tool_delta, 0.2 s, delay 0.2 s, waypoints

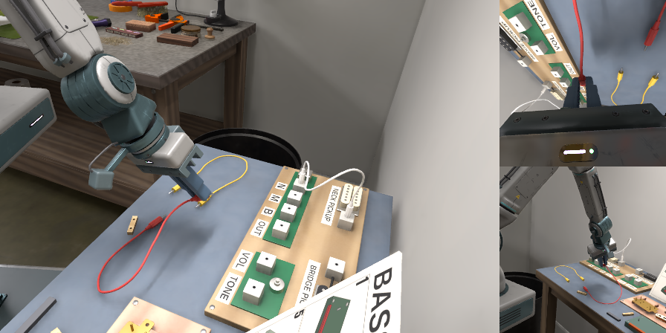R -61 368 445, 53 84 14, -74 38 56, 10. Camera 474, 4 57 82, 100 -7 0

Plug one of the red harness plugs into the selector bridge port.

R451460518498511414491
